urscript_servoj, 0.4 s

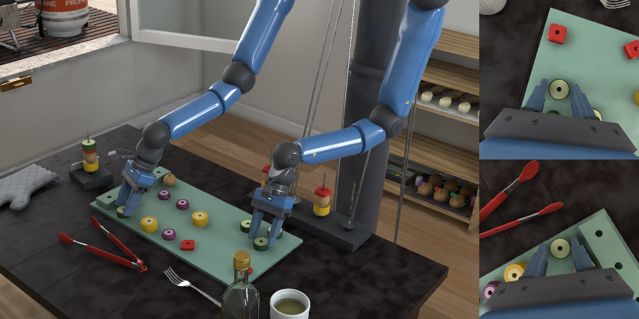R joints 7 27 54 -8 -54 -163, 677 -309 37, 43 -16 -89, -35 -94 0, 46. L joints -24 6 84 -14 -66 -149, 542 68 38, 46 4 -89, 8 -100 0, 46. Torso joints 725. Base. Camera 1609 834 993, -69 -54 -48, -63 77 2
servoj([0.1145, 0.4638, 0.9507, -0.1376, -0.9492, -2.8435]) # right
rq_move(130) # right
servoj([-0.4128, 0.1027, 1.4687, -0.2479, -1.1521, -2.5953]) # left
rq_move(130) # left
set_torso([0.725])
set_base([0.000, 0.000, 0.0000])

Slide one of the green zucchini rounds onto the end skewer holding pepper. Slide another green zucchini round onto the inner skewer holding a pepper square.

servoj([0.1147, 0.4749, 0.9001, -0.1420, -0.9085, -2.8362]) # right
rq_move(129) # right
servoj([-0.4141, 0.1045, 1.4357, -0.2511, -1.1201, -2.5858]) # left
set_base([0.000, 0.000, -0.0002])
